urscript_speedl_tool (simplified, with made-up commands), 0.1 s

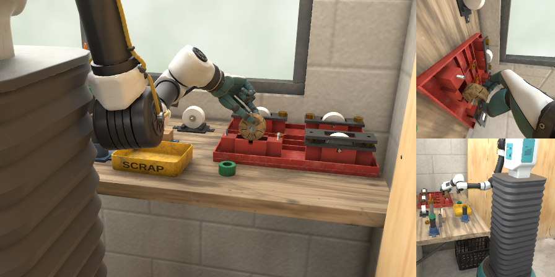R 115 293 991, 72 67 -16, 22 0 98, 23, tips 15 28 124, 24 66 125, 6 65 126, -10 40 59, -21 40 54. Base. Camera 406, 0 34 94, 100 -1 0

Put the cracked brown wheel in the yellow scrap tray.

speedl(in_tool([-0.045, 0.000, -0.042, 0.00, 0.00, 0.00]), a=5)
rq_move(234)
set_thumb([0.000, 0.000, 0.000])
set_index([0.000, 0.000, 0.000])
set_middle([0.000, 0.000, 0.000])
set_ring([0.000, 0.000, 0.000])
set_little([0.000, 0.000, 0.000])
set_base([0.000, 0.000, 0.00])
